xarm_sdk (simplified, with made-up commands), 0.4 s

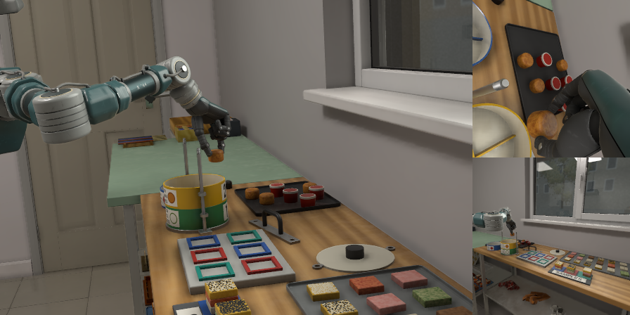R 363 -507 1015, -4 -28 -96, 100 7 -6, 19, tips 15 22 124, 15 69 126, 6 43 69, -10 41 61, -22 40 55. Base. Camera -713 -1540 1272, 73 66 -18, 66 -75 -7
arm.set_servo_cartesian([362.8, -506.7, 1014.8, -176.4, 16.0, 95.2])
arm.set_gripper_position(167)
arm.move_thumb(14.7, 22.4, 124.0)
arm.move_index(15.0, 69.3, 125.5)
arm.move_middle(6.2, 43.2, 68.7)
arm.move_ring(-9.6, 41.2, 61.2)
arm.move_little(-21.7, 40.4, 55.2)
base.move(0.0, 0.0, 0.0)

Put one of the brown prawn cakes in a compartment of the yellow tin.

arm.set_servo_cartesian([303.4, -532.9, 999.5, -176.0, 16.0, 98.3])
arm.set_gripper_position(37)
arm.move_thumb(14.9, 26.2, 123.4)
arm.move_index(15.3, 65.3, 124.8)
arm.move_middle(6.1, 43.3, 68.7)
arm.move_ring(-9.7, 41.4, 61.2)
arm.move_little(-21.5, 40.4, 55.1)
